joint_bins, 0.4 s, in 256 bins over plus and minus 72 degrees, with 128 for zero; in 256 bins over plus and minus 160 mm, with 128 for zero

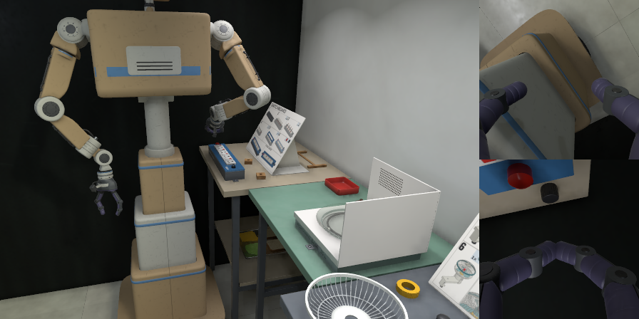R joints -29 29 -31 113 32 -29 -58, 309 -295 980, 78 -3 -63, 18 97 18, 0, tips 0 -9 141, 0 2 142. L joints -16 27 -67 73 -7 -44 -48, -55 224 755, -18 -2 -98, 53 84 -11, 58, tips 0 38 146, 0 -37 147. Torso joints 753. Base. Camera -1434 48 1454, 91 -26 -34, -27 -96 1

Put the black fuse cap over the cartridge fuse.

129 128 128 128 128 127 128 15 128 114 134 128 146 139 128 128 128 128 127 128 128 119 128 128 128 128 128 128 128 130 128 128
